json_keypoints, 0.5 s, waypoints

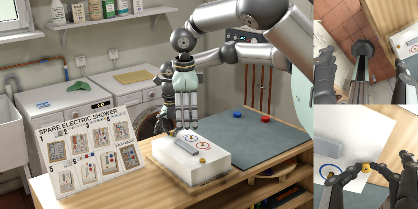R 553 -528 118, 1 0 -100, 86 -52 1, 15, tips 0 -17 143, 23 78 145, 0 16 145, -23 88 141. L 484 -28 439, 0 0 -100, 0 -100 0, 126, tips 0 76 145, 23 -74 147, 0 -74 147, -23 -74 147. Base. Camera 494 999 903, 7 -92 -38, -100 -5 -6
{"right": {"points": [552.4, -527.5, 238.4, 538.3, -518.6, 118.4, 568.0, -536.5, 118.5], "thumb": [0.0, -16.6, 143.1], "index": [23.0, 77.6, 145.3], "middle": [0.0, 15.7, 145.3], "ring": [-23.0, 88.3, 140.5]}, "left": {"points": [484.4, -28.3, 559.4, 484.1, -101.2, 439.3, 484.1, 44.9, 439.5], "thumb": [0.0, 75.7, 144.9], "index": [23.0, -74.1, 146.5], "middle": [0.0, -74.1, 146.5], "ring": [-23.0, -74.1, 146.5]}, "base": [0.0, 0.0, 0.000]}

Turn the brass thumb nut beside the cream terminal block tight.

{"right": {"points": [549.5, -532.5, 237.8, 541.4, -527.5, 117.7, 557.9, -539.1, 117.9], "thumb": [0.0, 17.5, 121.7], "index": [23.0, 77.5, 145.4], "middle": [0.0, -33.5, 106.1], "ring": [-23.0, 89.4, 139.7]}, "left": {"points": [483.9, -28.7, 559.6, 483.6, -101.7, 439.5, 483.6, 44.4, 439.7]}, "base": [0.0, 0.2, 0.000]}
